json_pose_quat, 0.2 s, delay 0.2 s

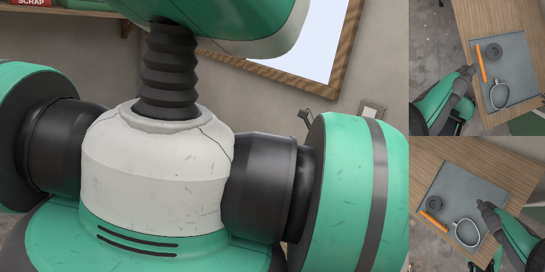R 552 -161 182, -28 75 -60, 62 -33 -71, 29, tips 55 104 75, 26 143 97, 5 153 102, -18 145 97, -39 121 88. L 489 79 195, -5 -81 -59, -48 -50 72, 29, tips 55 -104 74, 27 -143 97, 4 -153 102, -17 -145 97, -40 -123 85. Base. Camera -324 -105 643, 91 17 -38, 22 -97 11
{"right": {"position": [0.552, -0.161, 0.182], "rotation": [0.448, -0.816, -0.363, -0.025], "gripper": 0.029, "thumb": [0.055, 0.104, 0.075], "index": [0.026, 0.143, 0.097], "middle": [0.005, 0.153, 0.102], "ring": [-0.018, 0.145, 0.097], "little": [-0.039, 0.121, 0.088]}, "left": {"position": [0.489, 0.079, 0.195], "rotation": [0.443, 0.861, -0.232, 0.093], "gripper": 0.029, "thumb": [0.055, -0.104, 0.074], "index": [0.027, -0.143, 0.097], "middle": [0.004, -0.153, 0.102], "ring": [-0.017, -0.145, 0.097], "little": [-0.040, -0.123, 0.085]}, "base": [0.000, 0.000, 0.000]}

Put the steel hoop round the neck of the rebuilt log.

{"right": {"position": [0.537, -0.156, 0.164], "rotation": [0.554, -0.790, -0.243, -0.097], "thumb": [0.056, 0.104, 0.075], "ring": [-0.018, 0.144, 0.098], "little": [-0.040, 0.123, 0.085]}, "left": {"position": [0.508, 0.012, 0.168], "rotation": [0.533, 0.818, -0.110, 0.189], "index": [0.026, -0.143, 0.097], "ring": [-0.017, -0.144, 0.098], "little": [-0.040, -0.122, 0.085]}}
